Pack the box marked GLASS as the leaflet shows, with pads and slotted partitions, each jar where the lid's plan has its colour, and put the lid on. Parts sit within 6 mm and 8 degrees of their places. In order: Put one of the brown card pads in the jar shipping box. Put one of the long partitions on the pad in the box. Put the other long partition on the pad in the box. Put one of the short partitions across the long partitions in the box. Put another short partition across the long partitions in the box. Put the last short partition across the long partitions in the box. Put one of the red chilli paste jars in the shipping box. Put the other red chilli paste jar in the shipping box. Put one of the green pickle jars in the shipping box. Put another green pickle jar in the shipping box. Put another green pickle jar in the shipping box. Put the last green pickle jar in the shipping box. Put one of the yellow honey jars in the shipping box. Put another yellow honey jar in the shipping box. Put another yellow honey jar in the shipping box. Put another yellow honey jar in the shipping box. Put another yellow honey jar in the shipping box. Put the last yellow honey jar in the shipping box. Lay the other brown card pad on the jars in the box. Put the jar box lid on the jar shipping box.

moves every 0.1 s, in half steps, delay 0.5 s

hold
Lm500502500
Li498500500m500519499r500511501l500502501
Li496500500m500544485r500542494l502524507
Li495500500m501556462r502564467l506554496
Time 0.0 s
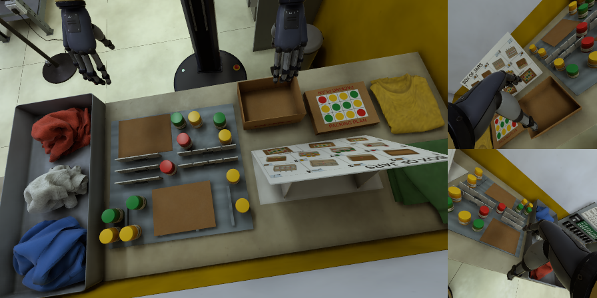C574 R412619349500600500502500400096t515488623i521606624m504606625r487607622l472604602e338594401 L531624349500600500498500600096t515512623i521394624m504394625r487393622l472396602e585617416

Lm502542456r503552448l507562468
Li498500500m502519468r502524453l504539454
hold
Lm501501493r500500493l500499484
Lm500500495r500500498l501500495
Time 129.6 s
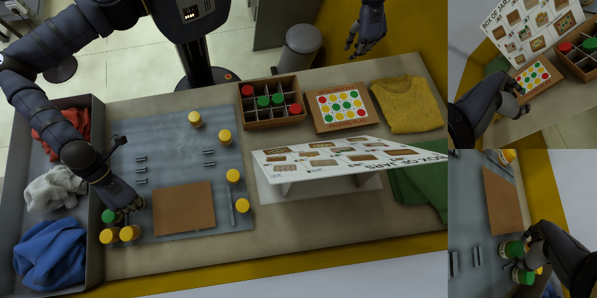C574 R418667255482594471580497440026t515518624i515574626m506544574r490540566l479539559e353611339 L597647373500600500485500599013t515473624i515434625m507456574r490460566l478461559e592610476

Ri501488498m500500497r500500497
Rt501514498i501487498m500500497r500500497l501501497
Ri501486497m500500497r500500497
R500496500m500500497r500500497l500500498
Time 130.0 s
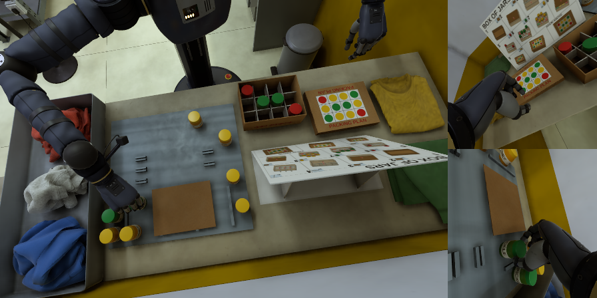C574 R418667255482594471580497440025t515518624i516571625m506544573r490540565l479539559e353611339 L597647373500600500485500599013t515473624i515434625m507456574r490460566l478461559e592610476

R500478500m500500497r500500497l500500498
R501452502
R510426507m500500497r500501498l500501498
R526412519
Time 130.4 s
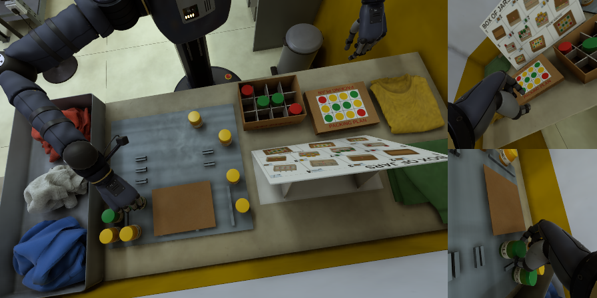C574 R418667255482594471580497440024t515519624i515571625m506544569r490540561l479540555e353611339 L597647373500600500485500599013t515473624i515434625m507456574r490460566l478461559e592610476

R548422537m500500497r500501498
R568442550
R581466558500502500500t500514498m500501498r499501499l500501499e521484478 Le500502500
R587486563
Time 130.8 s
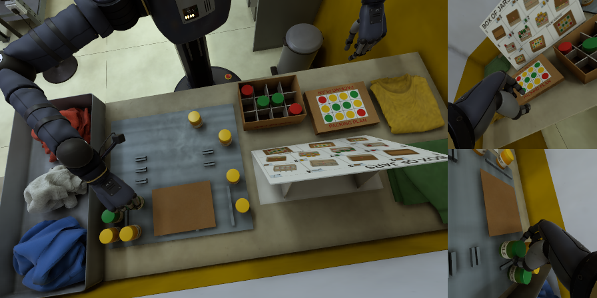C574 R419656256482594471580497440024t516519624i515571625m507544565r490540558l479540552e352610340 L596647373500600500485500599013t515473624i515434625m507456574r490460566l478461559e592610476

R588496568
R588500568r500502499l500501499
R589500567
R589500567
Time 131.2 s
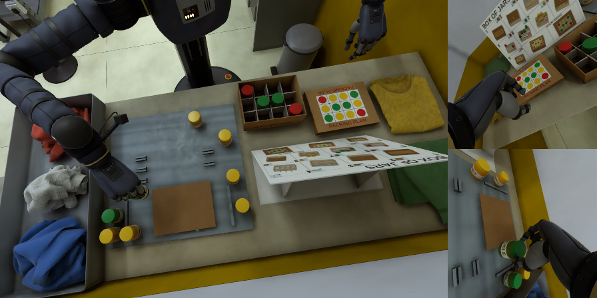C574 R432645266482594471580497440024t516519624i515571625m507544563r490541557l479540552e355607337 L597647373500600500485500599013t515473624i515434625m507456574r490460566l478461559e592610476

R589500567e567482452
R589500567e574480452
R589498567e587480453
R588500568
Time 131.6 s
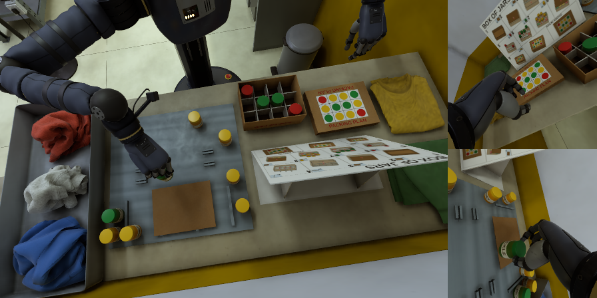C574 R454645282482594470580497440024t515519624i515571625m507545562r490543556l478542551e363606329 L597647373500600500485500599013t515473624i515434625m507456574r490460566l478461559e592610476

R586500566
R588500565
R589500567e615484475
R588500568e617480485
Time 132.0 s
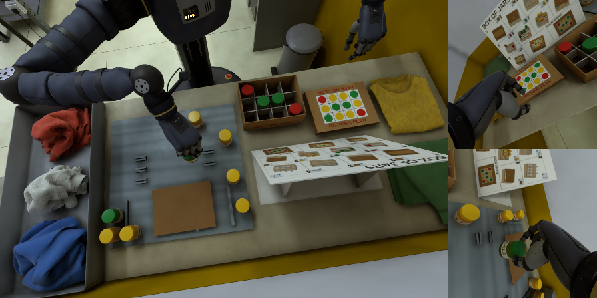C574 R471645294482594470580497440024t515519624i515571625m507545562r490543556l478542550e380602318 L597647373500600500485500599013t515473624i515434625m507456574r490460566l478461559e592610476

R588498568
R586498566
R583500561
R573502554
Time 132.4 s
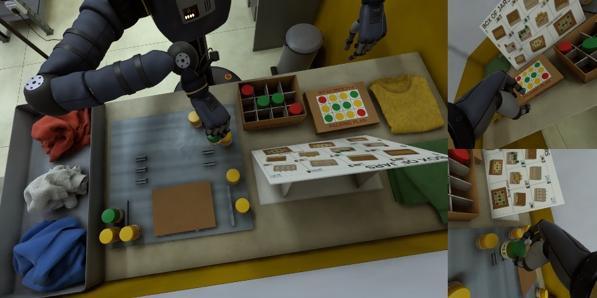C574 R493645311482594470580497440024t515519624i515571625m507545562r490543556l478542550e403599311 L597647373500600500485500599013t515473624i515434625m507456574r490460566l478461559e592610476

R549510538e566498514
R525518521
R509514509502500499500
hold
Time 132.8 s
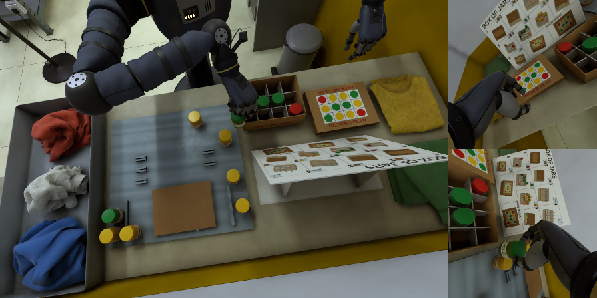C574 R511645324481594471580497440024t515519624i515571625m507545562r490543556l478542550e428597311 L597647373500600500485500599013t515473624i515434625m507456574r490460566l478461559e592610476

hold
hold
hold
hold
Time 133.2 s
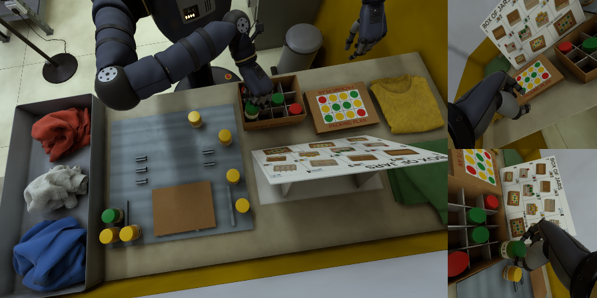C574 R517648329481594471580497439024t515519624i515571625m507545562r490543556l478542550e438598313 L597647373500600500485500599013t515473624i515434625m507456574r490460566l478461559e592610476

hold
R499516498
R498534497
R498548497
R499554498
R500550500
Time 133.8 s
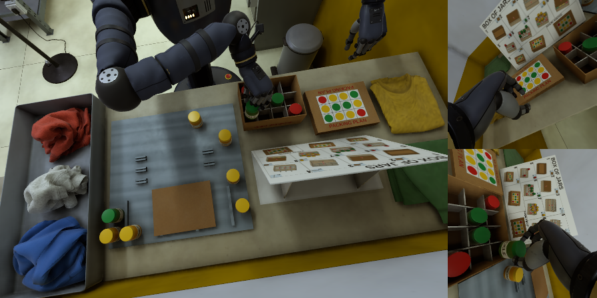C574 R516648329482594471580497440024t515519624i515571625m507545562r490543556l478542550e438598313 L597647373500600500485500599013t515473624i515434625m507456574r490460566l478461559e592610476

R500542500
R500532500e507512503
R498526501
R498514501
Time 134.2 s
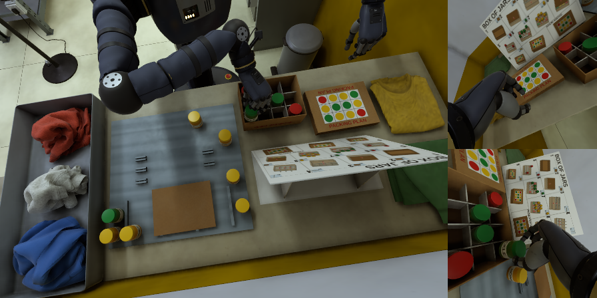C574 R516658328481594471580497440024t515519624i515571625m507545562r490543556l478542550e438604312 L597647373500600500485500599013t515473624i515434625m507456574r490460566l478461559e592610476

R497506500
hold
Rt499513497
hold
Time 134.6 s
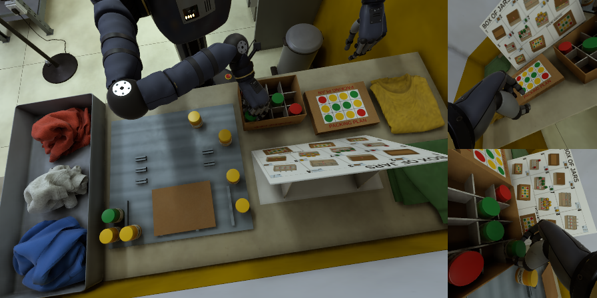C574 R517666328482594471580497440024t516519624i515571625m507545562r490543556l478542550e439607312 L597647373500600500485500599013t515473624i515434625m507456574r490460566l478461559e592610476

hold
Rt499507499i501493499
R499500498t500500501i500499500
Rt500498500i500501500
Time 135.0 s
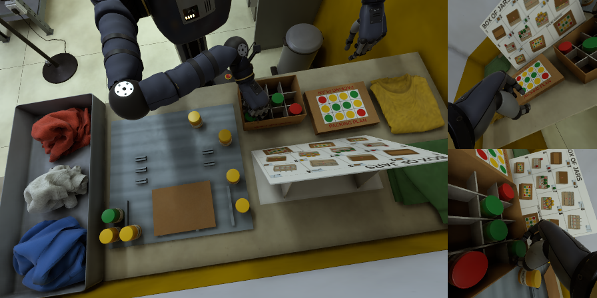C574 R516666328482594471580497440024t516519624i515571625m507545562r490543556l478542550e439608312 L597647373500600500485500599013t515473624i515434625m507456574r490460566l478461559e592610476

Rt500497500i500503500
Rt499496500i500504500
Rt499496500i500504500
Ri499505500
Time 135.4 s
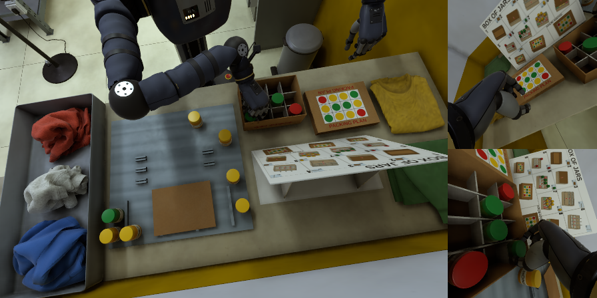C574 R516666328482594471580497440024t516519624i515571625m507545562r490543556l478542550e439608312 L597647373500600500485500599013t515473624i515434625m507456574r490460566l478461559e592610476

Rt498495500i499505500
Rt498494500i499506500
R499500498t497494500i499506500
Rt497493500i499507500
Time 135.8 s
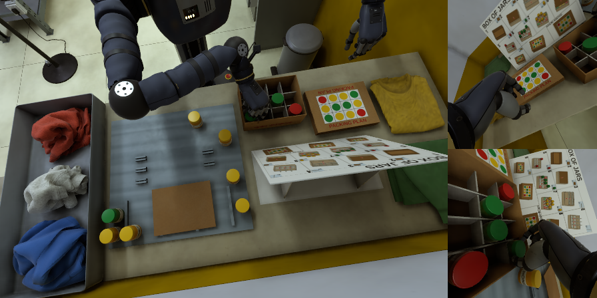C574 R516666328482594471580497440026t517518624i516572625m507545562r490543556l478542550e439608312 L597647373500600500485500599013t515473624i515434625m507456574r490460566l478461559e592610476

Rt497493500
Rt497492500i499507501
Ri499508501
R497494500t497492500
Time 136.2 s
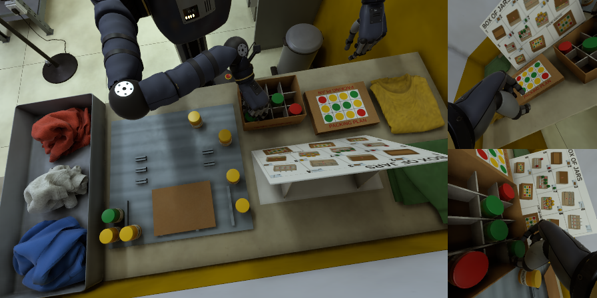C574 R516667328482594471580497440027t517517624i516573625m507545562r490543556l478542550e439608312 L597647373500600500485500599013t515473624i515434625m507456574r490460566l478461559e592610476

R499482498t497491500
R498474497i499506500
R499474498
R497482500t499503500i500498500m500498512r500497510l501497509
R500492500t501512499i501489499m500498510r500497509l501497508
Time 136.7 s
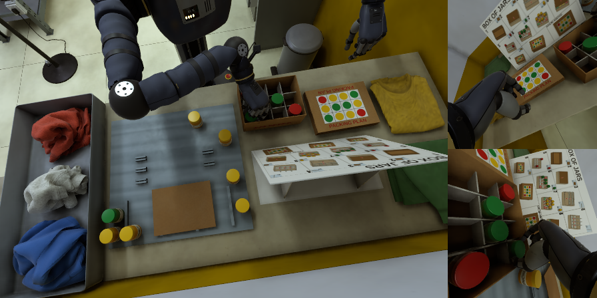C574 R516667328482594471580497440029t516516624i515575625m507545562r490543556l478542550e439608312 L597647373500600500485500599013t515473624i515434625m507456574r490460566l478461559e592610476

Rt502518498i502483498m500499505r500499504l501499504
R501500502t501500500i500499500m500501503r500500503l500500503
Rt500496501i500506501l500500502
Ri499509501m500500502r500500502l500500502
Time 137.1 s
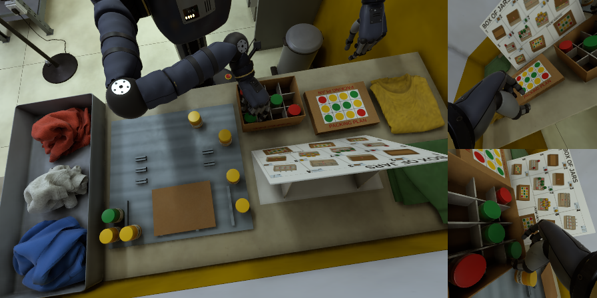C574 R516662328482594471580497439039t514509624i514582625m507545563r490543556l478542551e438605312 L597647373500600500485500599013t515473624i515434625m507456574r490460566l478461559e592610476

Rm500500501r500500501l500500501
hold
hold
R491486494499504498500t500493500i500507500
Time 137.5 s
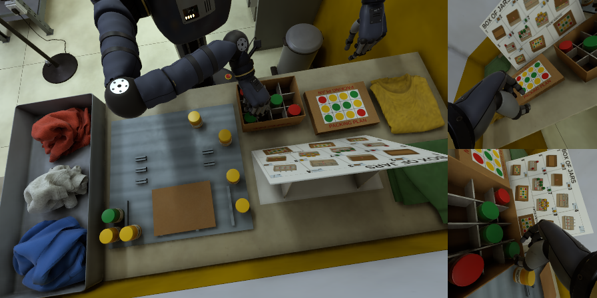C574 R516661328481594471580497439022t515520624i516571625m507543572r490541564l479539558e438605312 L597647373500600500485500599013t515473624i515434625m507456574r490460566l478461559e592610476

R477474485499508496500t500491500i500509500
R451480466501518492500i500508500
R428494448502526489500e418498485
R415502440502530486500e406504488
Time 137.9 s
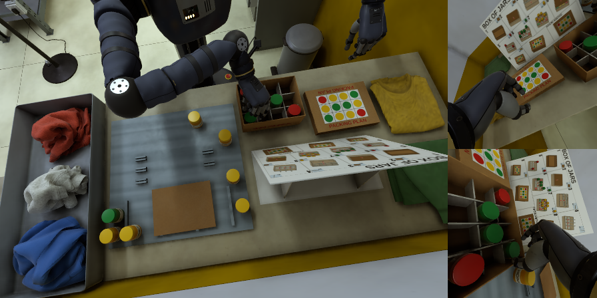C574 R516661328481594471579497439030t515516625i515578625m507544574r490540566l478539560e438605312 L597647373500600500485500599013t515473624i515434625m507456574r490460566l478461559e592610476

R412502438503532483500e395508494
R412500438503532483500
R412500438501532484500
R412502438501532484500
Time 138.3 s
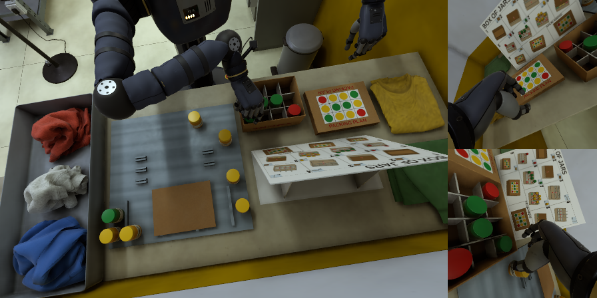C574 R504658320484595474569492428043t515507625i515586625m507544574r490540566l478539560e427604310 L597647373500600500485500599013t515473624i515434625m507456574r490460566l478461559e592610476

R410502436501532484500e399512523
R410502436501532484500e399504530
R410502439501532484500e405506536
R410502439501532484500e411508541
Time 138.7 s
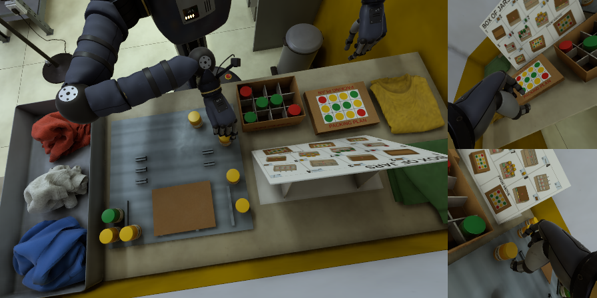C574 R485658306491597479548486414043t515507625i515586625m507544574r490540566l478539560e404607310 L597647373500600500485500599013t515473624i515434625m507456574r490460566l478461559e592610476

R412500438501532484500
R412502438501532484500
R412502438501532484500
R412502438503532483500
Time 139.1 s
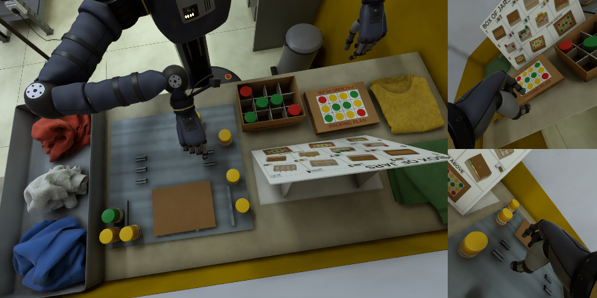C574 R468659294498598482527483405043t515507625i515586625m507544574r490540566l478539560e382609317 L597647373500600500485500599013t515473624i515434625m507456574r490460566l478461559e592610476

R410502439503532483500
R410500439501532484500
R412500438501532484500
R412502438501532484500
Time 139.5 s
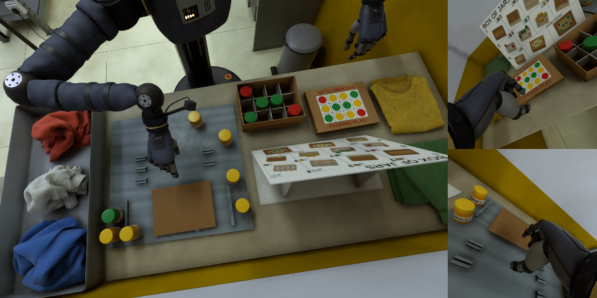C574 R447659279506598483498483402043t515507625i515586625m507544574r490540566l478539560e366611327 L597647373500600500485500599013t515473624i515434625m507456574r490460566l478461559e592610476

R410502439501532484500
R410502439501532484500
R413502439501530484500
R419502445501528484500
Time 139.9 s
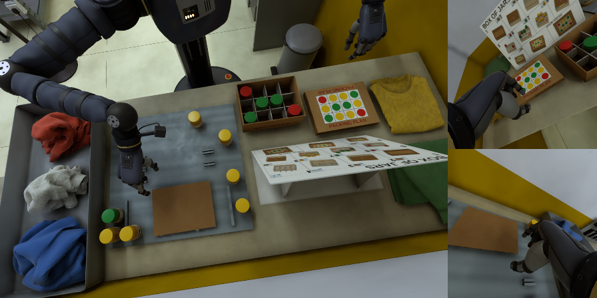C574 R427659266514597482473486405043t515507625i515586625m507544574r490540566l478539560e356611335 L597647373500600500485500599013t515473624i515434625m507456574r490460566l478461559e592610476

R428500451501526487500
R443500462500522490500
R463502475500514493500e499494498
R482500488
